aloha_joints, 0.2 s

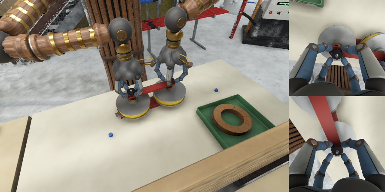R joints 43 73 -97 123 72 -93 145, 530 -101 148, 0 0 -100, 44 -90 0, 48, tips 0 -33 179, 33 0 179, 0 34 179, -34 0 179. L joints 39 94 -110 124 81 -71 -131, 531 108 149, 0 0 -100, 80 -60 0, 47, tips 0 34 179, 34 0 179, 0 -33 179, -33 0 179. Torso joints 429. Base. Camera 1024 -192 627, -66 21 -73, 36 93 -6
[0.679, 1.643, -1.926, 2.158, 1.422, -1.236, -2.291, 0.24, 0.000, 0.034, 0.179, 0.034, 0.000, 0.179, 0.000, -0.033, 0.179, -0.033, 0.000, 0.179, 0.753, 1.282, -1.701, 2.155, 1.253, -1.621, 2.524, 0.24, 0.000, -0.033, 0.179, 0.033, 0.000, 0.179, 0.000, 0.034, 0.179, -0.034, 0.000, 0.179, 0.429, 0.000, 0.000, 0.000]

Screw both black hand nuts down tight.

[0.686, 1.621, -1.910, 2.156, 1.415, -1.263, -1.895, 0.24, 0.000, 0.034, 0.179, 0.033, 0.000, 0.178, 0.000, -0.033, 0.179, -0.033, 0.000, 0.179, 0.746, 1.333, -1.730, 2.154, 1.282, -1.569, 2.137, 0.24, 0.000, -0.033, 0.178, 0.033, 0.000, 0.178, 0.000, 0.034, 0.179, -0.034, 0.000, 0.179, 0.429, 0.000, 0.000, 0.000]
